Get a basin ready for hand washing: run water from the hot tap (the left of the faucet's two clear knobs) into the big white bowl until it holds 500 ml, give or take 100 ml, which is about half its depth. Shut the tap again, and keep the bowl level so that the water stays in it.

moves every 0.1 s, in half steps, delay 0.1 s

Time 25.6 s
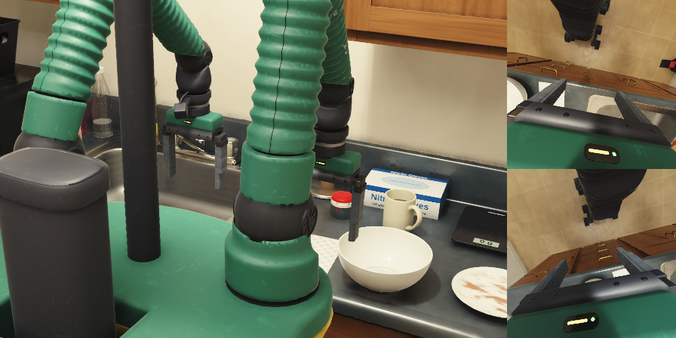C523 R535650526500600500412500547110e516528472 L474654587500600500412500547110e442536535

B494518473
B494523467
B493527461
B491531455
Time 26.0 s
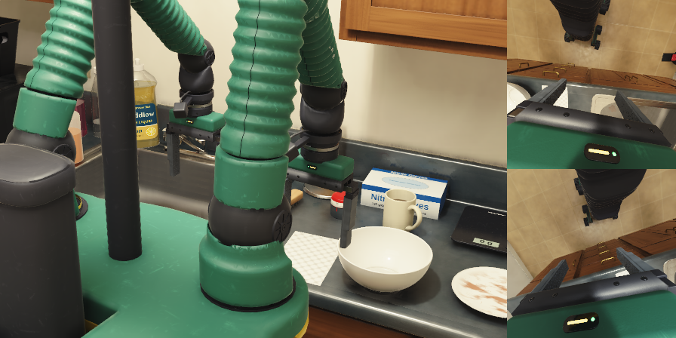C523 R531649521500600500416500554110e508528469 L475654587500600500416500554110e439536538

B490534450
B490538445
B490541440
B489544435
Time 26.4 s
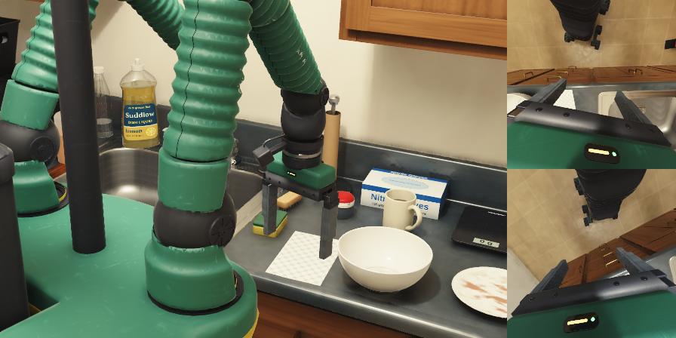C523 R522649513500600500426500567110e492528465 L478654587500600500426500567110e434536544

B488547432
B487550428
B487552425
B487553423
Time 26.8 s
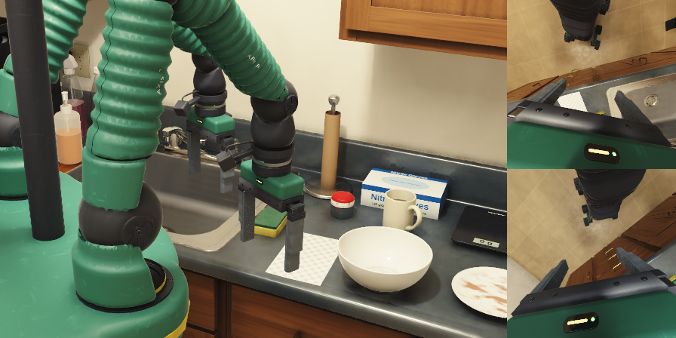C523 R509649504500600500442500582110e470528464 L482654586500600500443500582110e430536554

B487554421
B486555419
B486556418
B487557418
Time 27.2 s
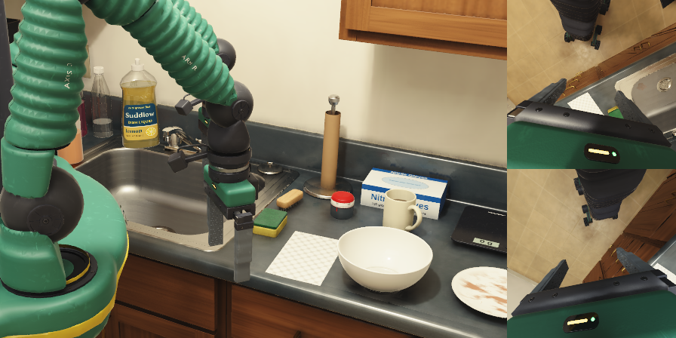C523 R492649498500600500464500593110e445528469 L486654584500600500465500594110e428536565

B487557418
B486556419
B486555420
B487554422
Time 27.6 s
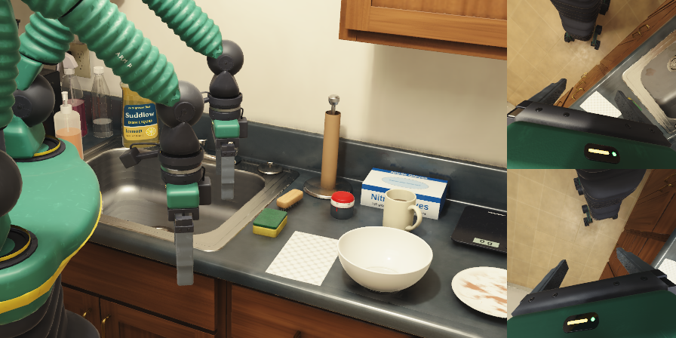C523 R474649497500600500489500599110e420528480 L490654581500600500489500599110e429536578

B488552425
B488550428
B488547431
B488545434
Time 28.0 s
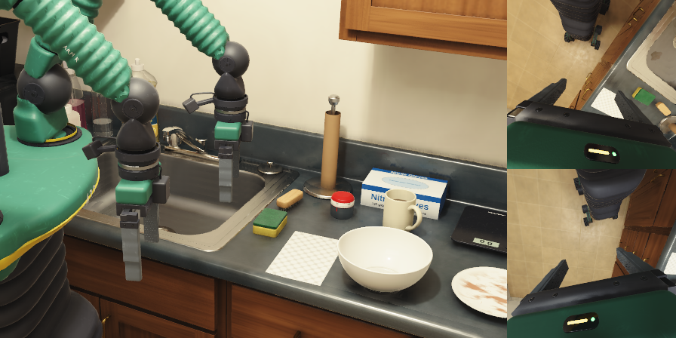C523 R457649500500600500513500599110e401528496 L493654578500600500513500599110e433536588

B489542439
B490539444
B491535448
B491531454
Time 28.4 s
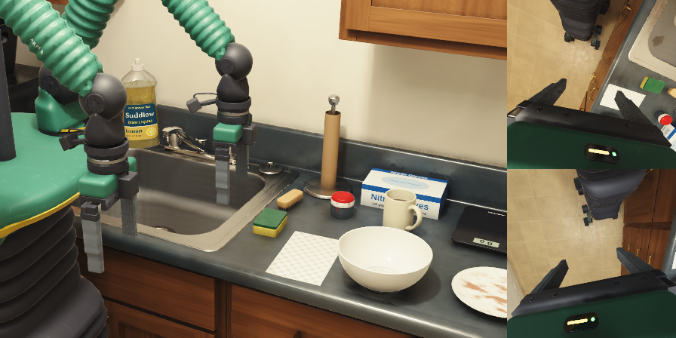C523 R445649505500600500531500595110e389528512 L494654575500600500531500595110e437536597

B492527460
B494523466
B495519472
B495515478
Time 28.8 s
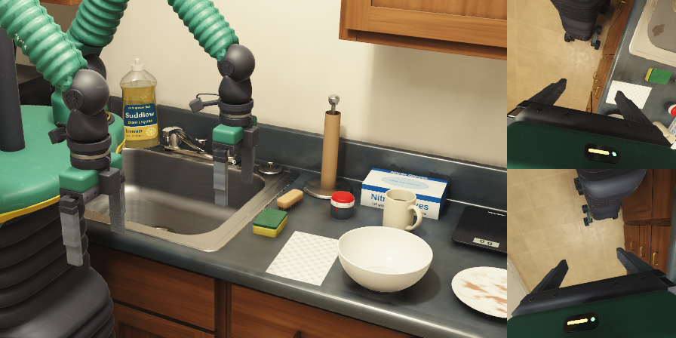C523 R438649509500600500542500591110e382528523 L495654573500600500542500591110e442536601

B496511485
B498506491
hold
hold
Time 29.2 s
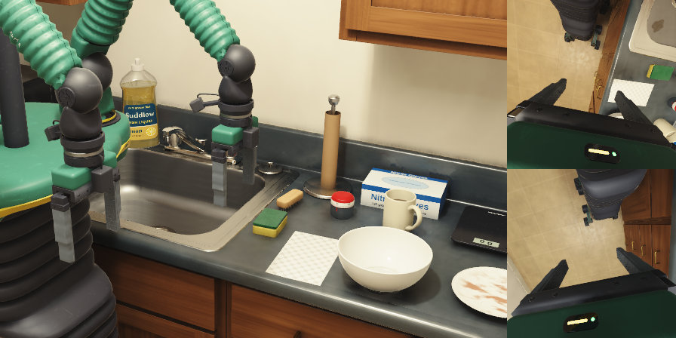C523 R435649511500600500546500589110e380528529 L495654572500600500546500589110e443536603

L513504505498488498494
L528510515494476499485
L537514526492468499500
L541516530492466497492
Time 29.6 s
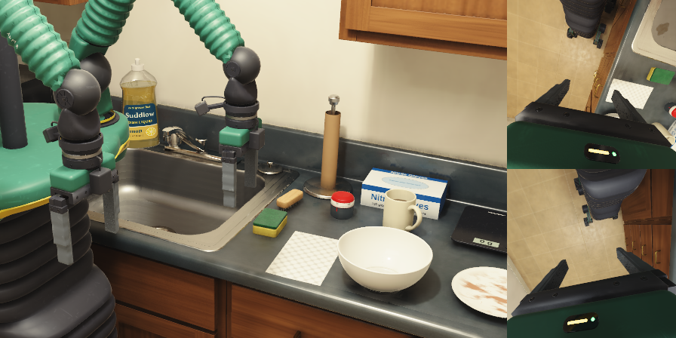C523 R435649510500600500546500589110e380528528 L499656574500600497535502594095e445537603

L543518529492466497500
L545516527492466497492
L545516527492466497500
L543516526492464497492
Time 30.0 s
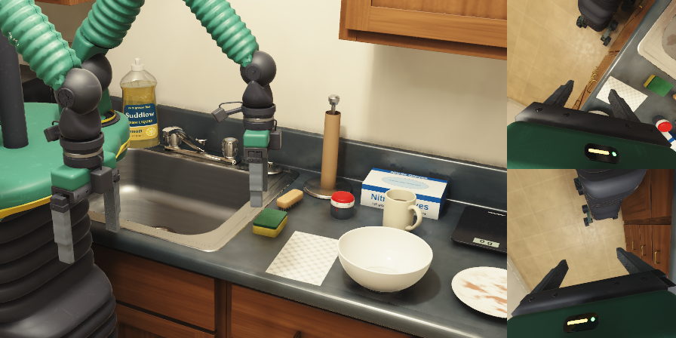C523 R435649510500600500546500589110e380528529 L509660580503600492510508599079e451539605

L543516526492464497500
L541516526492466497492
L541516526491466495500
L539516524492464497492
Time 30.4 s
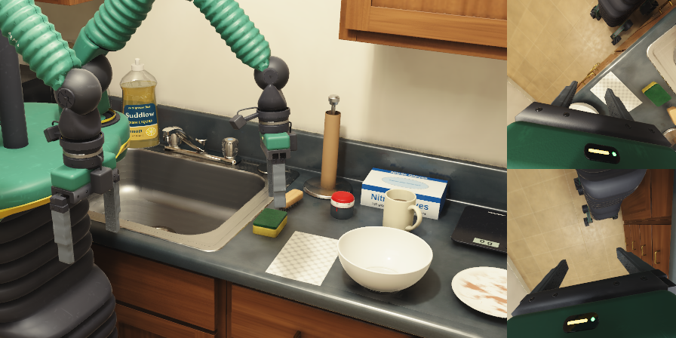C523 R435649510500600500546500589110e380528529 L519664585508599487484514598063e457543607

L539514522492466497500
L536514520494466497492
L534516520494464497500
L536516520491464495500
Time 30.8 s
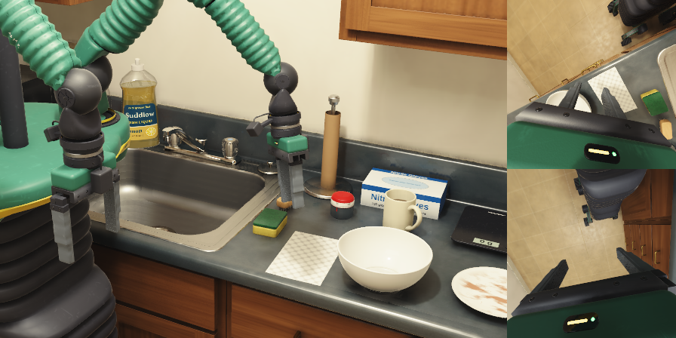C523 R435649510500600500546500589110e380528529 L527668590513598485460519589047e462546608

L547524523491466495500
L555530526492466497500
L557536524492466497500
L555538522492466497500
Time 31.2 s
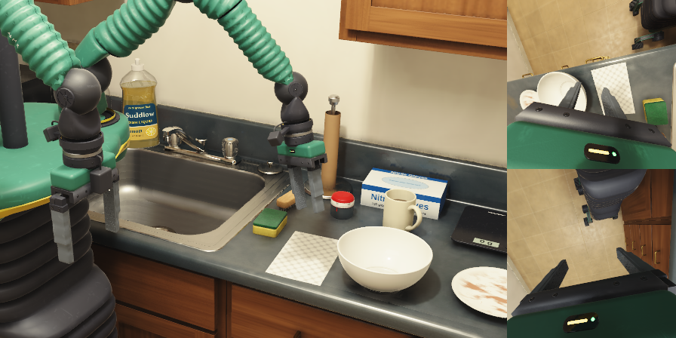C523 R435649510500600500546500589110e380528529 L538674595519597483439526575047e468552610

L550536517492466497500
L544532513493468495500
L536526512493472495500
L527520509496478496500
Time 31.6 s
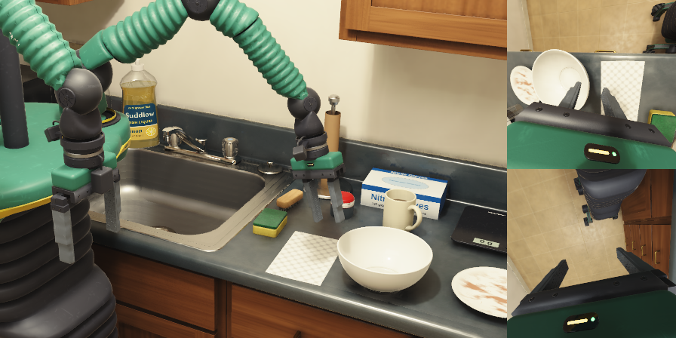C523 R435649510500600500546500589110e380528529 L549683598525595483423531556047e476561610

L513510505498488498500
L502502500
hold
hold
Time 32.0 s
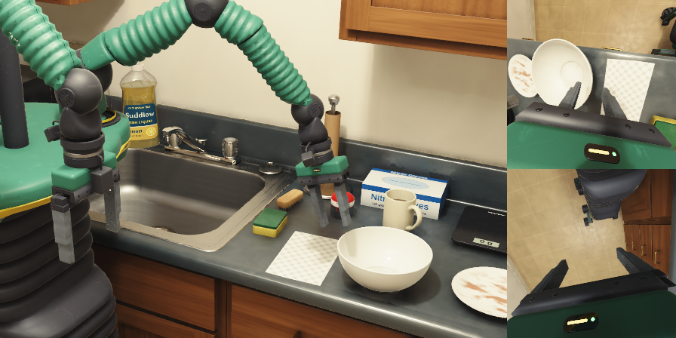C523 R435649510500600500546500589110e380528529 L552686599527595483419532549047e478565611

hold
hold
L496494498
L496492498
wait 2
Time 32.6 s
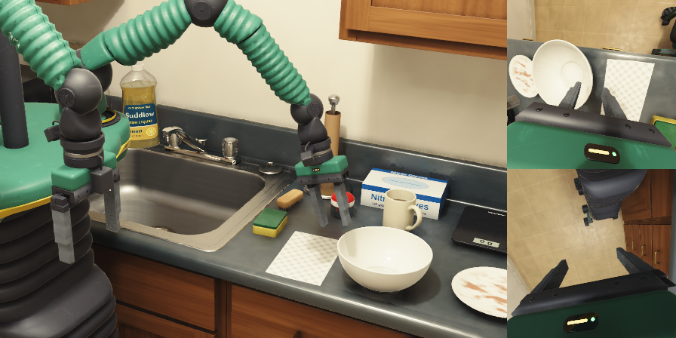C523 R435649510500600500546500589110e380528529 L552685599528595483419532549047e478564611

hold
L505512506
L513530513
L517542512
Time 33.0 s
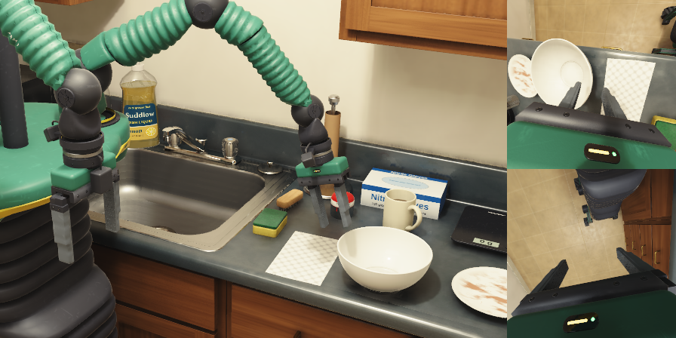C523 R435649510500600500546500589110e380528529 L553687600528595483419532550047e478565611

L519550508
L518552500
L513550493
L509540491
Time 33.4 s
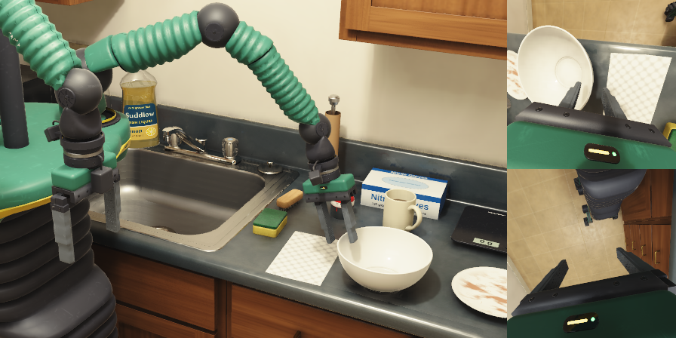C523 R435649510500600500546500589110e380528529 L557698601527595483419532550047e484576612

L507530491
L503514494
hold
hold
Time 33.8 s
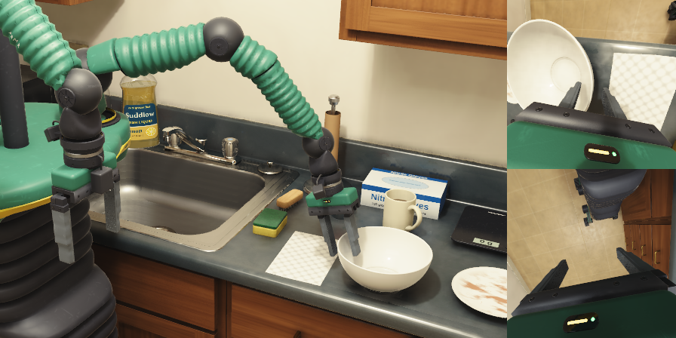C523 R435649510500600500546500589110e380528529 L559705600527595483419532550047e486583611

L496496500498498498460
L496496500500498500460
L498496500500500500460
L498496500500500500471
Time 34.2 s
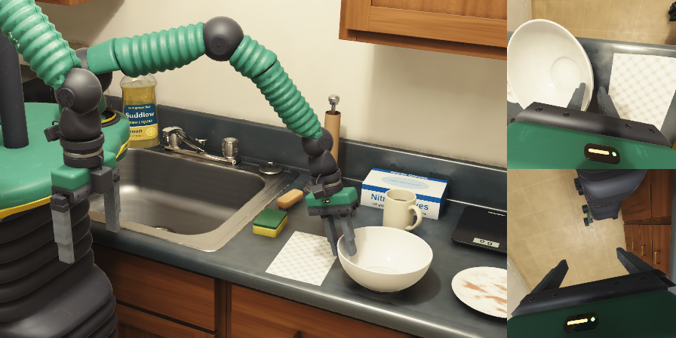C523 R435649510500600500546500589110e380528529 L559704600528595483419532549022e486582612

hold
hold
L498492500
L498478500
L498458498
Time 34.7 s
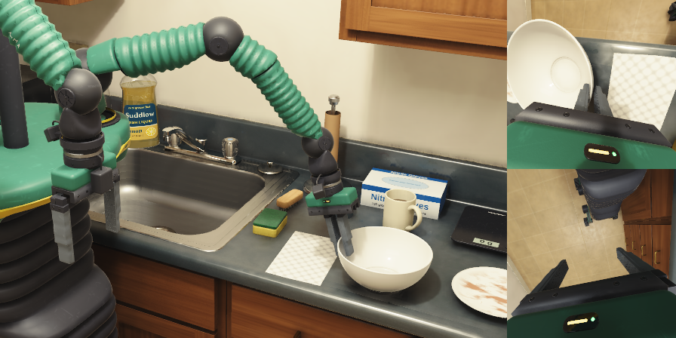C523 R435649510500600500546500589110e380528529 L559705600527595483419532549014e486583612

L502436496
L498420498
L496418498
L496428498
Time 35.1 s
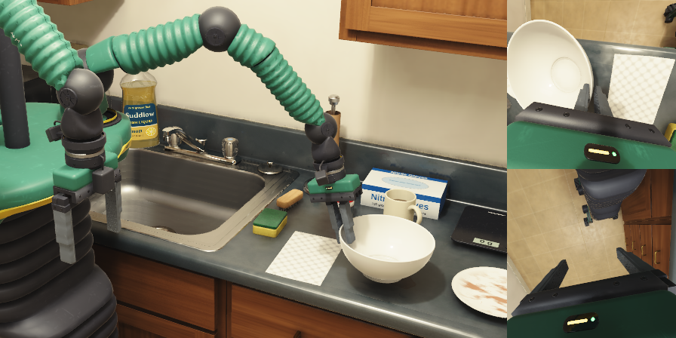C523 R436649510500600500546500589110e380528529 L559694600526595484418530549014e483575610

L498456498
L500480498
hold
hold
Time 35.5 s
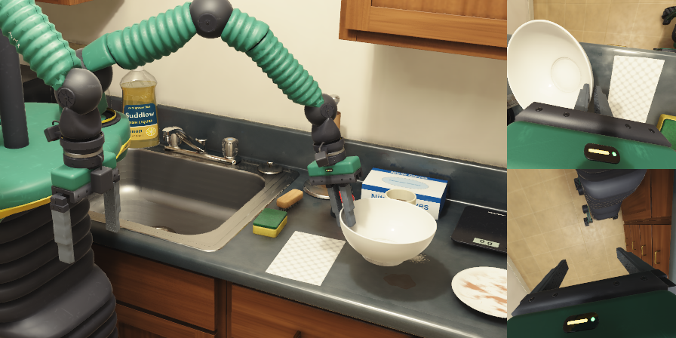C523 R435649510500600500546500589110e380528529 L559686600526595484418531549014e481570609

L470490519497500494500
L438490541
L416488557495498494500
L408490562498496496500
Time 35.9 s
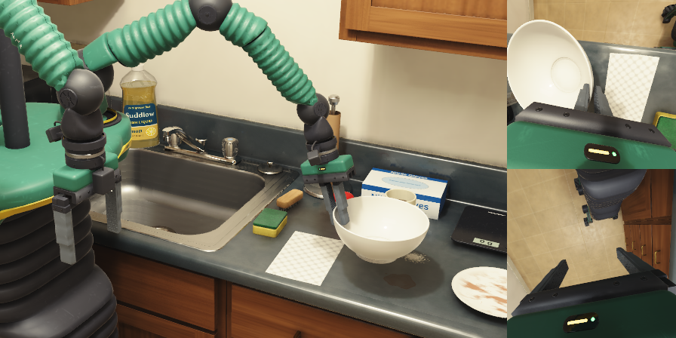C523 R436649510500600500546500589110e380528529 L554686604527595484419532549014e478565613

L406492564
L406494563498498498500
L408494562
L406494563498498498500
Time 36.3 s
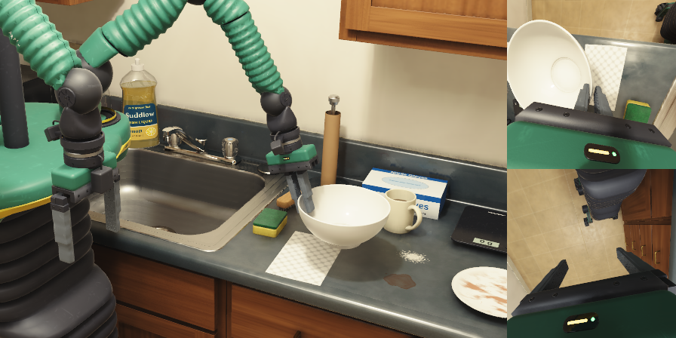C523 R435649510500600500546500589110e380528529 L534686618529594484418533547014e472555629

L406492563498496498500
L406492563
L406492563
L408492562498498496500
